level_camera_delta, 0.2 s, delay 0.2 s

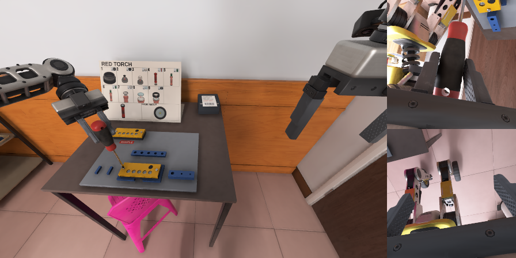R 221 147 163, 0 100 0, 100 0 -6, 110. L -249 263 279, 58 61 -53, 67 0 74, 33. Base. Camera 461, 0 66 76, 100 0 0

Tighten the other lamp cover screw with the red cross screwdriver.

R500500500 L500502500500529500467 B500500500
